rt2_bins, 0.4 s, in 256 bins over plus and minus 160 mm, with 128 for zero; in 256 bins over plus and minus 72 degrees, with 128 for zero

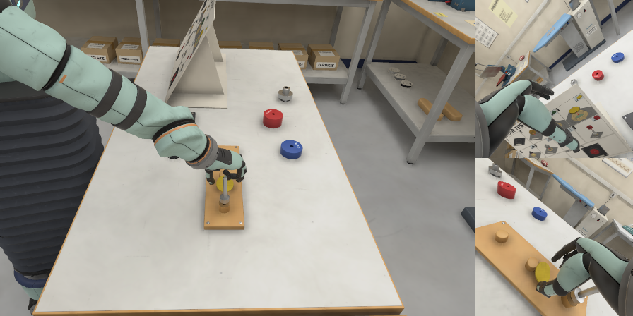R 472 -491 40, 3 23 -97, 99 -13 0, 29, tips 13 10 104, 13 68 105, 6 37 62. L 460 -83 333, 0 0 -100, -100 0 0, 81, tips 13 10 103, 18 -89 104, 3 -90 105. Base. Camera 322 -979 525, 26 72 -64, 95 -29 5

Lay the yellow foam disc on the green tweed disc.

0 128 131 118 128 128 128 166 128 128 128 128 129 128 128 128 128 128 128 128 128 128 128 0 128 128 128 128 128 128 128 128 128 128 128 128
